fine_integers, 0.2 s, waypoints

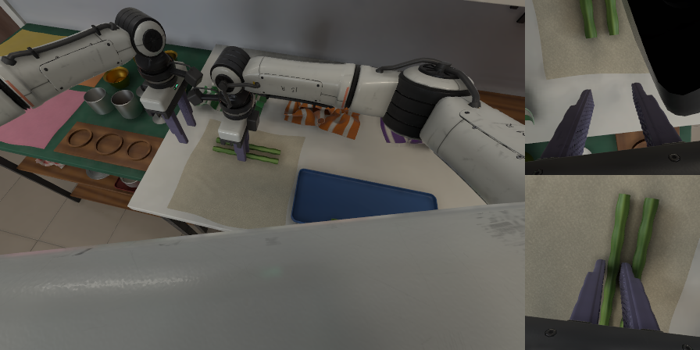R 483 11 808, 0 0 -100, 94 -34 0, 20. L 548 159 844, 0 0 -100, -95 31 0, 50. Base. Head -6 62. Camera 134 -7 1326, 47 -5 -88, -10 -99 0
48321,1090,80802,25670,18080,37,1966,54808,15922,84412,18396,-25433,38,5000,0,0,0,-1035,10825

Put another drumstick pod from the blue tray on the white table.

48190,1083,80798,25673,18070,32,2221,54827,15928,84430,18397,-25434,38,5000,-11,0,0,-1032,10811
